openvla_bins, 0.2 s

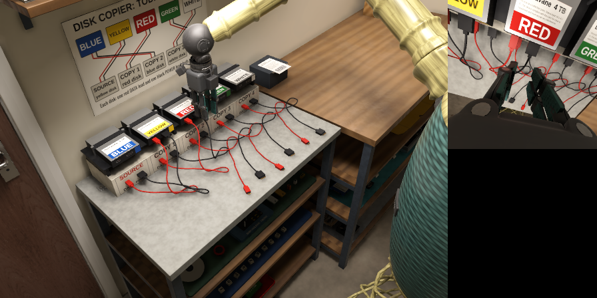R -55 -123 1204, 6 76 65, 67 -52 54, 30. Camera 861, -7 -75 -65

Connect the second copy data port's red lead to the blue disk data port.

142 141 113 124 87 93 68
